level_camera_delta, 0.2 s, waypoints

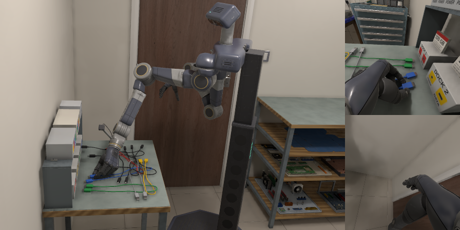R 33 700 2128, 0 100 0, -95 0 30, 96, tips 15 -12 123, 21 106 124, 4 106 125, -13 107 122, -28 104 102. L -275 819 1340, -59 76 -26, -40 0 92, 4, tips 16 -33 124, 16 -59 126, 7 -44 65, -10 -41 58, -21 -40 52. Base. Camera 834, 3 36 93, 100 -8 0

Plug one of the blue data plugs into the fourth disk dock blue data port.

R500500500500500500500 L519486514500500500496t500490497i502511497m500499498r500499498l501500500 B500500500
